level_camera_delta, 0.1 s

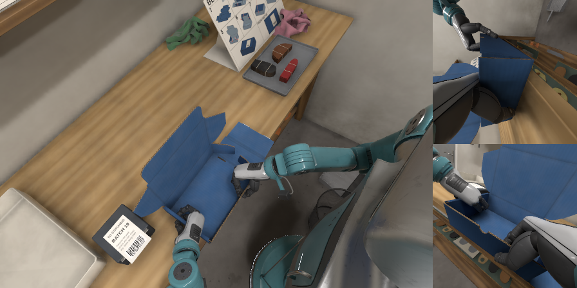R 10 745 252, -27 91 -30, -89 -12 44, 0, tips 15 29 124, 20 43 123, 5 41 122. L -165 751 178, -59 69 42, -53 6 -85, 4, tips 15 -32 124, 21 -51 125, 4 -52 125. Base. Camera 1628, -7 87 49, 100 8 0

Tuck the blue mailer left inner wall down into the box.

R499500500t500512497i500497499m500498499 L497503499501501501496t500482494i499512495m501505497 B500500500
